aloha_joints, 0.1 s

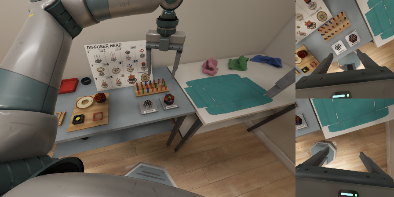R joints -9 126 18 115 125 -82 31, 447 -434 265, 0 0 -100, 0 -100 0, 128. L joints 110 20 -85 103 -69 97 -95, 522 26 243, 0 0 -100, 1 -100 0, 98. Torso joints 609. Base. Head 11 49. Camera 131 13 512, 64 12 -75, 19 -98 0
[1.926, 0.349, -1.489, 1.790, -1.199, 1.692, -1.658, 0.77, -0.155, 2.193, 0.321, 2.001, 2.182, -1.426, 0.536, 1.00, 0.609, 0.000, 0.000, 0.000, 0.189, 0.851]

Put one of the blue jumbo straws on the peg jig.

[1.912, 0.368, -1.508, 1.780, -1.219, 1.683, -1.627, 0.56, -0.156, 2.194, 0.321, 2.001, 2.182, -1.426, 0.536, 1.00, 0.609, 0.000, 0.000, 0.000, 0.188, 0.851]
